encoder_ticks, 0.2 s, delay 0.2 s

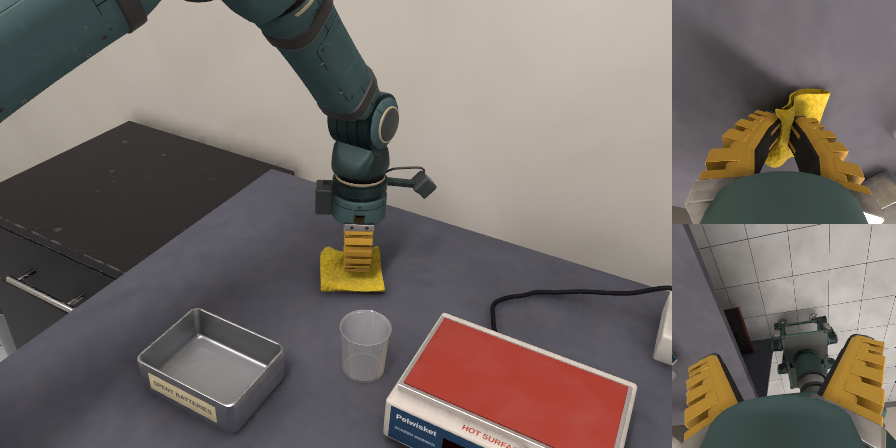R joints -35 42 -4 88 -16 61 41, 529 76 263, 0 0 -100, 0 -100 0, 87. L joints 60 40 -21 84 16 42 -55, 223 711 33, 3 -6 -100, 49 -87 7, 9. Torso joints 109. Camera 530 104 537, -41 73 -56, 87 50 2
1653,2528,2001,3050,1863,2747,2511,87,2730,2503,1807,3004,2228,2528,1417,9,109

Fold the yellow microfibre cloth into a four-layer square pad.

1653,2528,2001,3050,1863,2747,2511,87,2760,2533,1822,2962,2240,2546,1398,24,109
